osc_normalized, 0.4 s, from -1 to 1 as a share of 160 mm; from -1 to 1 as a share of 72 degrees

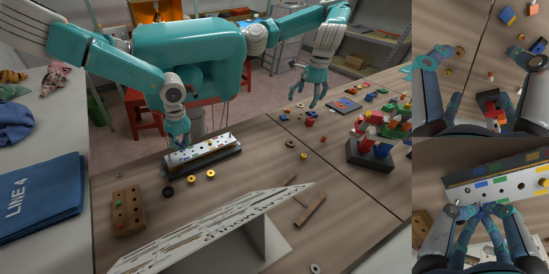R 338 -117 118, -1 -1 -100, 77 64 -1, 8, tips 0 -11 122, 12 0 123, 0 10 123, -10 0 123. L 309 380 185, -1 0 -100, -96 28 1, 94, tips 0 54 123, 54 0 123, 0 -54 123, -54 0 123. Base. Camera 803 -151 576, -71 19 -68, 29 96 -3

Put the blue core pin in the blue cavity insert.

[-0.030, 0.046, -0.059, 0.000, 0.000, 0.000, 1.00, 0.000, 0.000, 0.000, 0.000, 0.000, 0.000, 0.000, 0.000, 0.000, 0.000, 0.000, 0.000, 0.000, 0.000, 0.000, 0.000, 0.000, 0.000, -0.49, 0.000, 0.000, 0.000, 0.000, 0.000, 0.000, 0.000, 0.000, 0.000, 0.000, 0.000, 0.000, 0.000, 0.000, 0.000]
